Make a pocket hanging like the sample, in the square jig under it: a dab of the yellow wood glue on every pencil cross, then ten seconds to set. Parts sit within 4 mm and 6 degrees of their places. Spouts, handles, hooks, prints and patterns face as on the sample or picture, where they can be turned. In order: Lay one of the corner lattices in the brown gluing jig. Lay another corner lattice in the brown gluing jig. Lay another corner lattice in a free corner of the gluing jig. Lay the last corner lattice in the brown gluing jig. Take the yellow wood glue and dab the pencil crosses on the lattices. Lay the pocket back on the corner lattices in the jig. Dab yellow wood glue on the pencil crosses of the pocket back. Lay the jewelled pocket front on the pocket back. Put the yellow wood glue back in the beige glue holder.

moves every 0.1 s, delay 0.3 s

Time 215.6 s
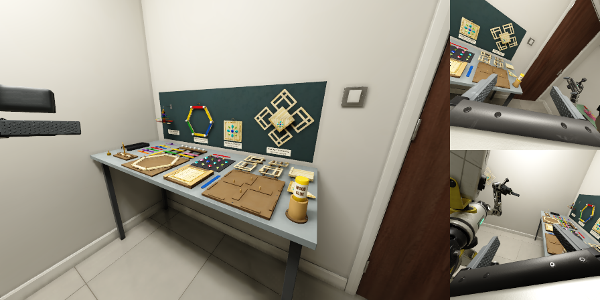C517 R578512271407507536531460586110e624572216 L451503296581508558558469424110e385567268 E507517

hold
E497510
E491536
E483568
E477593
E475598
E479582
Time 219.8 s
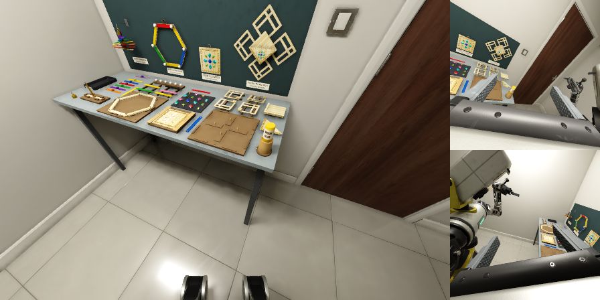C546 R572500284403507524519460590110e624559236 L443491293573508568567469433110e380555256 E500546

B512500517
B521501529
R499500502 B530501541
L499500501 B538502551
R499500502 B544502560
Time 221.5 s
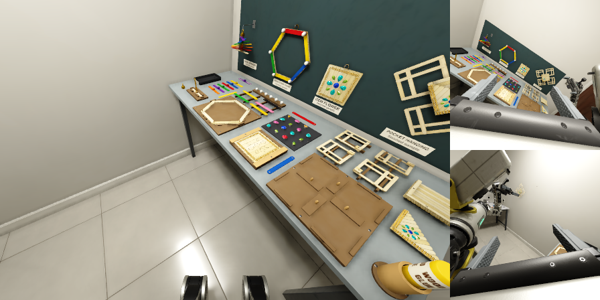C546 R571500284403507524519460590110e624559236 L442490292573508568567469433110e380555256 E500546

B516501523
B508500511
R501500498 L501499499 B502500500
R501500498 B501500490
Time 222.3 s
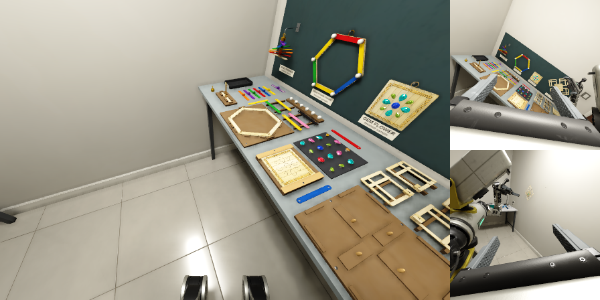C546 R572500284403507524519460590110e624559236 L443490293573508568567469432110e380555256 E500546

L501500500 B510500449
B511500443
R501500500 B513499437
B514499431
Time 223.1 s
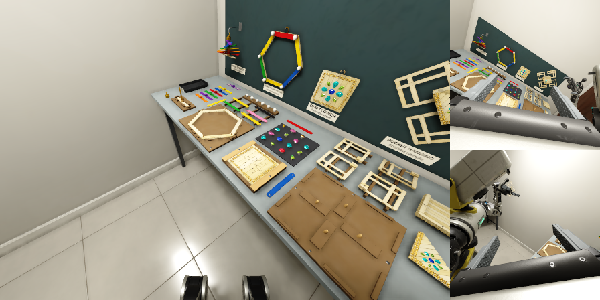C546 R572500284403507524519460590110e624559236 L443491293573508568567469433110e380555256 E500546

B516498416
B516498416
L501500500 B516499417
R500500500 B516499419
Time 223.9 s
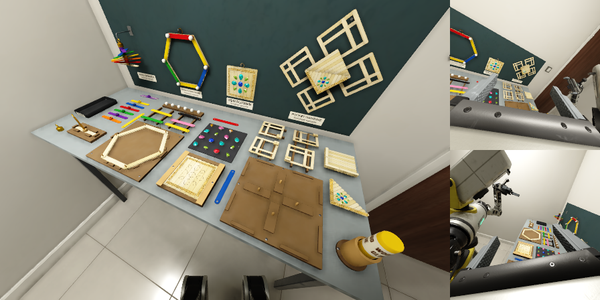C546 R572500284403507524519460590110e624559236 L443490293573508568567469432110e380555256 E500546

B512499441
B511500447
R499500501 L499500500 B509500454
B507500461
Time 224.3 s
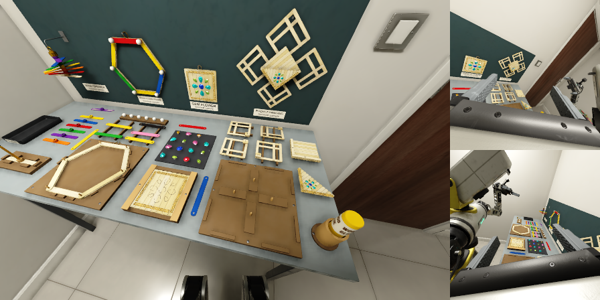C546 R572500284403507524519460590110e624559236 L443490293573508568567469432110e380555256 E500546

B506500470
B504500479
B502500488
R499500500 L499500499
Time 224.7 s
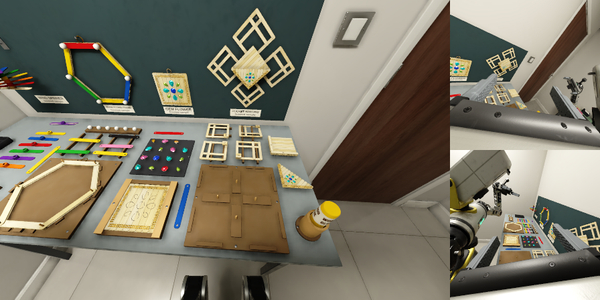C546 R572500284403507524519460590110e624559236 L443490293573508568567469432110e380555256 E500546

hold
hold
hold
hold
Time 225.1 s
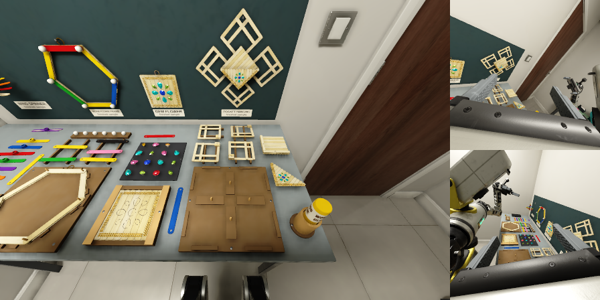C546 R572500284403507524519460590110e624559236 L443490293573508568567469433110e380555256 E500546

R498503506500501500500 L502505504500501501500
R495508513499502500500 L504511509500503503493
R490515524498503500500 L508522516500505505500
R485521534497504499500 L511532522500507507494
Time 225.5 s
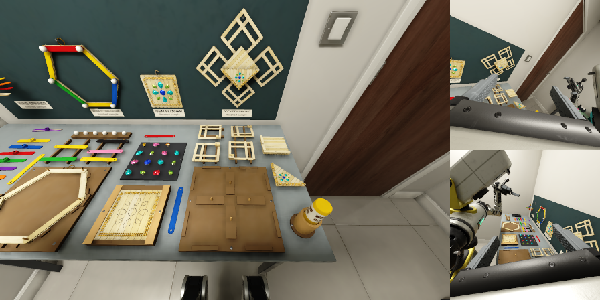C546 R571500284403507524519460590110e624559236 L443491293573508568567469432110e380555256 E500546

R482525542496505499500 L514539527500509509500
R481527546496506499500 L516542529500510510494
R481528547496506499500 L517543530500510511500
R481528547497506499500e507479506 L516543530499510511494
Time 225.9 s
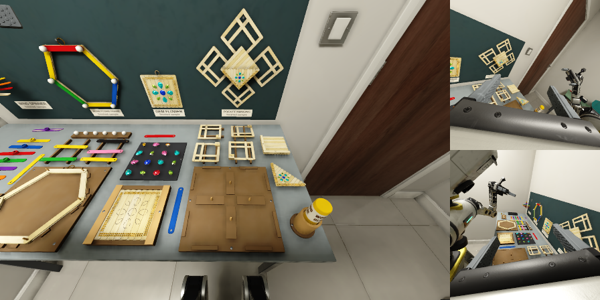C546 R567506294404508527523462590110e624559236 L446499299577513563564473428097e384561258 E500546

R481527546497506499500e507477510 L515543530499510510500
R482528545496507499500e503484517 L515542529500510510494
R481529545495509499500e497497524 L515542529500510510500
R479531544494510499500 L515542529500510510494
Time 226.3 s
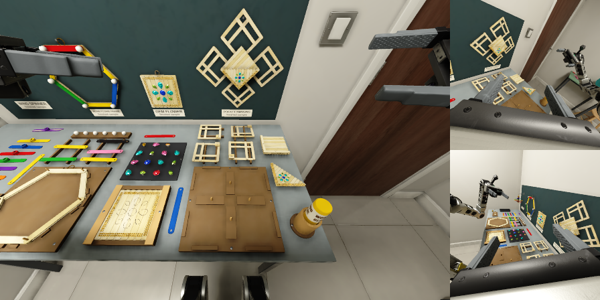C546 R558519315407512535530468590110e626553238 L454520313583527549554483418085e389569259 E500546

R476533542493511498500 L515543530500510511500
R475535539492513498491 L515544530500510511494e515503517
R475536533491515498500 L515544530500510510500e517503519
R475537527489516498487 L514543530500510510494e518501520
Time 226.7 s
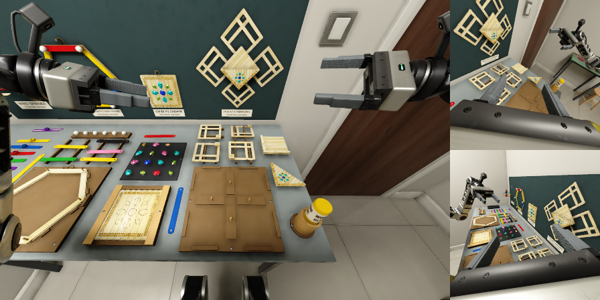C546 R549532334412517545540474588110e625551247 L460538326585539536543490410073e394572263 E500546

R476534519489516498500 L514542530500509511500
R477531512489516497493 L514542530500509511494
R479529505489517497500 L514543530500510510500
R480527502490517498493 L513543531500510510493
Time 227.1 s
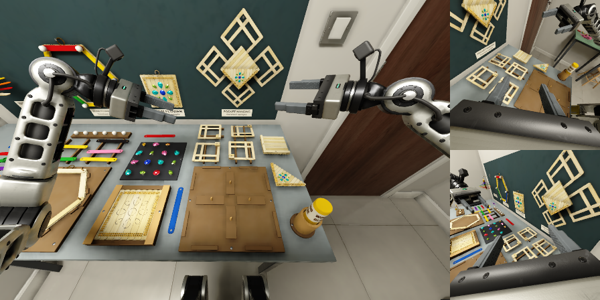C546 R538547347424527559557484581093e621553257 L466556339582552523530495405061e401573271 E500546

R482526499490517498500 L513543531500510511500
R483527498489517498493 L513542530501510511495
R483526497489517498500 L513540529501509510500
R482526496489516497492 L511536526500508508500
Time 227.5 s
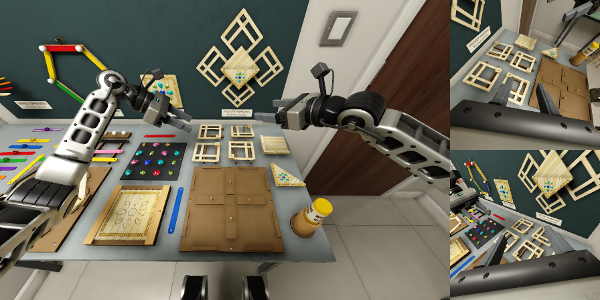C546 R529560349440540570574493567079e616557265 L473575352576564511515498401048e410570281 E500546

R482526496489516497500 L508526520500505506500
R483526496489517497493 L505516513501503504500
R483526495489517497500 L502507506
R482526494490516498493 L500502502500500501500
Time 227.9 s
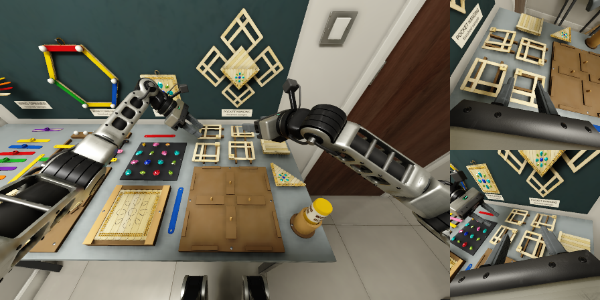C546 R522571347460553574588500548064e604567272 L478591363567574500502499400043e423563292 E500546

R482527494490516498500
R482527494489516497494e466503516
R483525494489515497500e471494519 L500500500
R485522494490513498500e474494516
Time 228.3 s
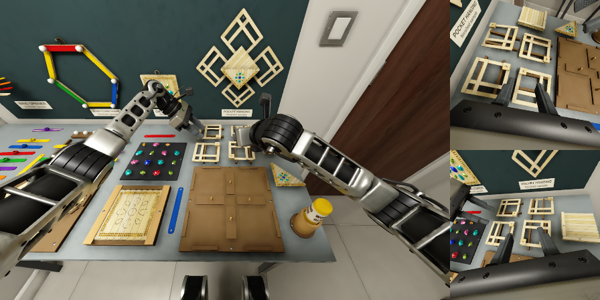C546 R514582345480566573597502525050e588575279 L478594365565576500500500400043e427561295 E500546

R489517495493510499500e480496510
R493510497496506499500e488496507
R497504498498503499500e494497504
Re498499502
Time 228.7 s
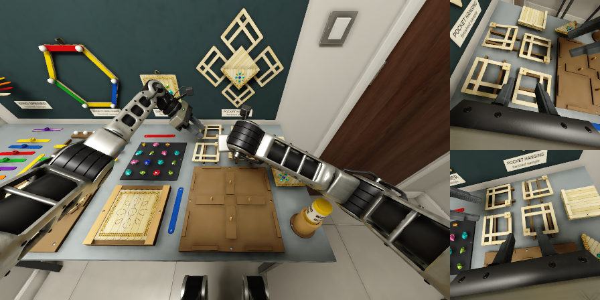C546 R507592342497576564600501504044e575575286 L478594365565576500500500400043e427560295 E500546

R499500500
hold
R500501501
R501504503
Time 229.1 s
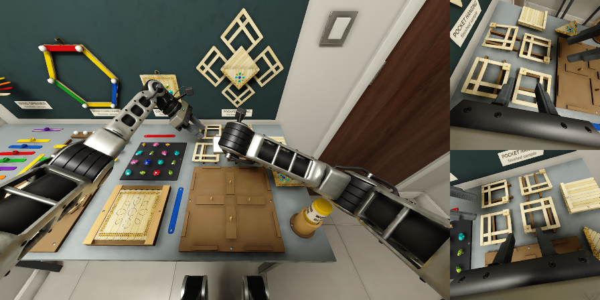C546 R506594342500578563600500500044e572573288 L478594365565576500500500400043e427560295 E500546

R501509505e504496501
R501517510500501500500e506491505
R501522513e507488507
R502522513e506488507
R502518510e504489506
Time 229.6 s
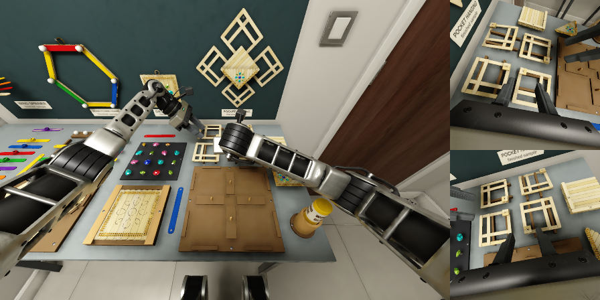C546 R506596343500578563600500500044e572573288 L478594365565576500500500400043e427560295 E500546

R501515507499500501500e502493504
R500513506e501495503
R500512505e500496502
R500510504e499496502
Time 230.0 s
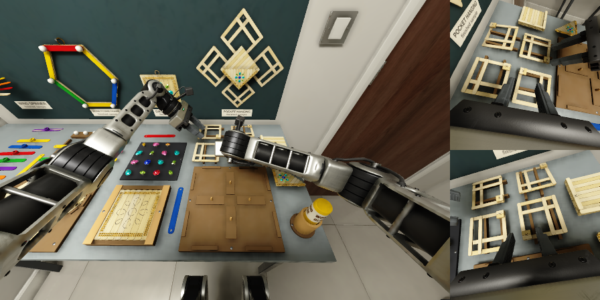C546 R507604347501578563600500499044e575568291 L478594365565576500500500400043e427560295 E500546

R500506503e499498502
hold
hold
hold
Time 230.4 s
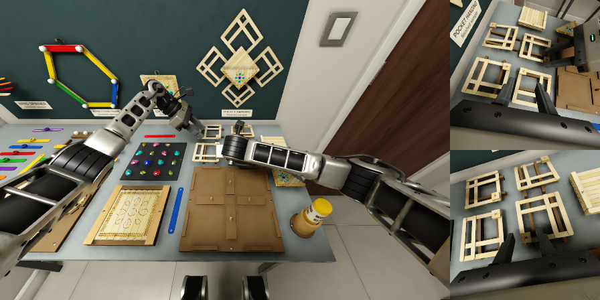C546 R507610350501578562600500499044e575567292 L478594365565576500500500400043e427561295 E500546

R500500500500500500460
R500500500500500500460
R500500500500500500470
hold
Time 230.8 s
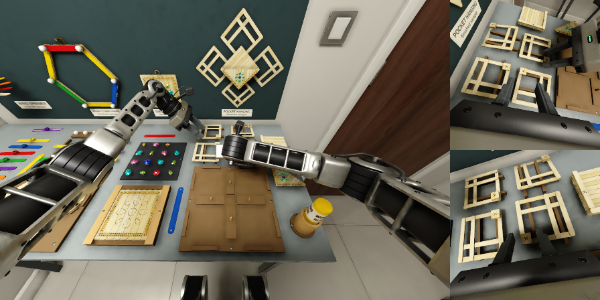C546 R507610350500578562600500499044e575566292 L478594365565576500500500400043e427560295 E500546

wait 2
R500495498
R500488496e503489505
R501479491e506482508
R502473485e508483506
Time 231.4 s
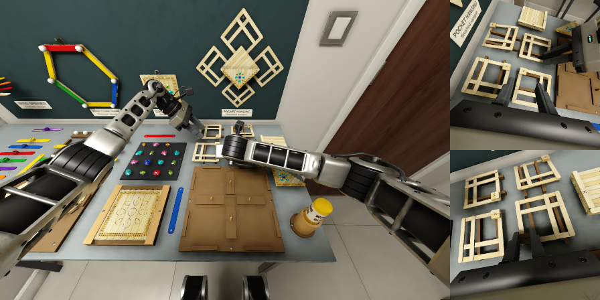C546 R507610350500578562600500499020e575566292 L478594365565576500500500400043e427560295 E500546

R503477472
R504483460
R505491452e510492501
R505495451500500499500e508480507
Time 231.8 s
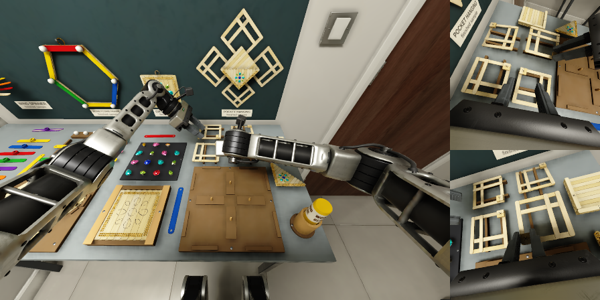C546 R507601345500578562600501499020e577561294 L478594365565576500500500400043e427561295 E500546

R506497451e504475510
R505498453499499499500e499475510
R504507463e496482508
R503516475e494491505
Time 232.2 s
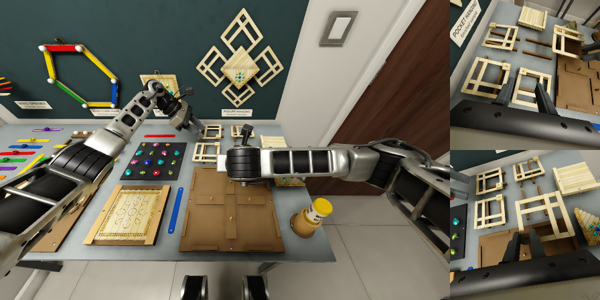C546 R509597325500578563600500499020e581557295 L478594365565576500500500400043e427561295 E500546

R501519487e495497503
R500514496e497498502
R500508500
hold
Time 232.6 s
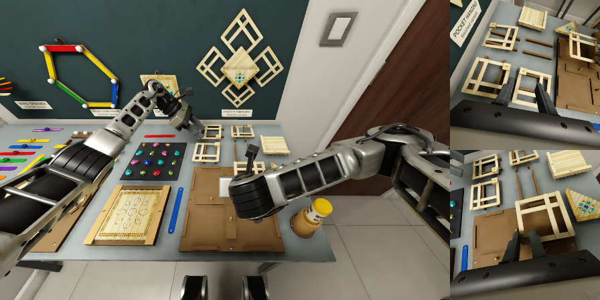C546 R511601312500578562600499500020e580550298 L478594365565576500500500400043e427560295 E500546

hold
hold
R501505501
R502510502
R503512502
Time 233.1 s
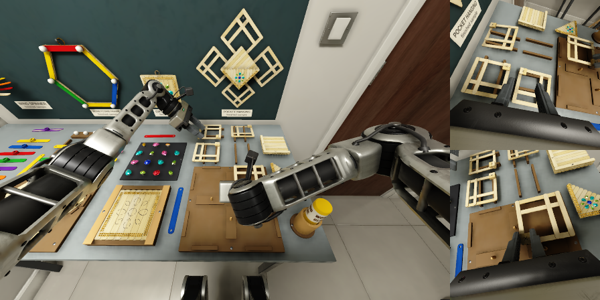C546 R511604311500578562600500500020e579549298 L478594365565576500500500400043e427561295 E500546

R502512501
R501511500
R500509500
hold
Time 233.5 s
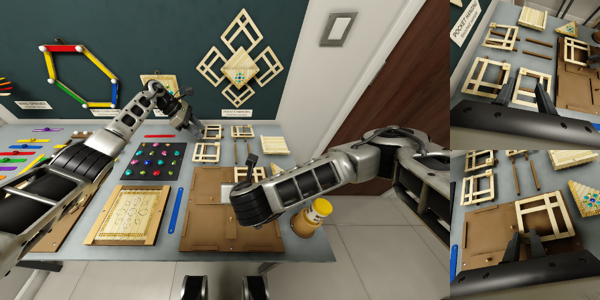C546 R512608312500579562600499500020e580551298 L478594365565576500500500400043e427560295 E500546

hold
hold
R500501500499500500512
hold
hold
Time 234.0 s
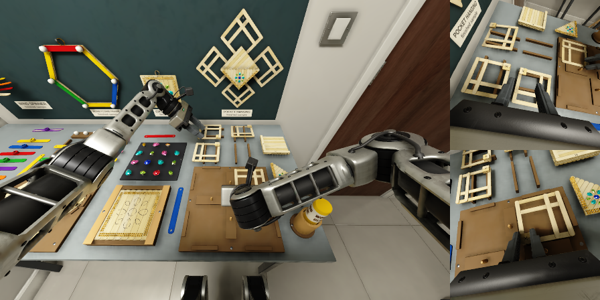C546 R512610312500578562600500500020e580553297 L478594365565576500500500400043e427561295 E500546

hold
hold
hold
R495496499
